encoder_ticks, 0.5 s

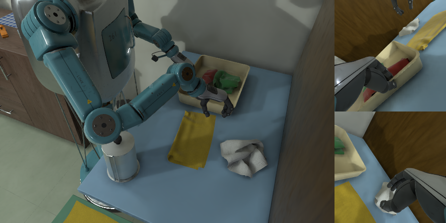R joints 45 32 -58 108 19 -70 47, 515 -103 943, 13 4 -99, 96 25 14, 41, tips 15 19 124, 21 75 125, 4 75 125. L joints -11 29 -27 128 -5 -60 33, 355 173 850, 14 -3 -99, -98 16 -14, 0, tips 15 -40 124, 20 -52 126, 5 -53 125. Torso joints 376. Base. Camera 519 -775 1582, -19 69 -70, 97 26 0
2560,2408,1393,3275,2268,1249,2586,41,15,19,124,21,75,125,4,75,125,1928,2376,1745,3500,1991,1364,2420,0,15,-40,124,20,-52,126,5,-53,125,376,0,0,2048

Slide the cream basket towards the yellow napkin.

2559,2408,1393,3275,2267,1249,2586,41,15,19,124,21,75,125,4,75,125,1926,2374,1742,3503,1984,1358,2419,0,15,-40,124,20,-52,126,5,-53,125,376,0,0,2048
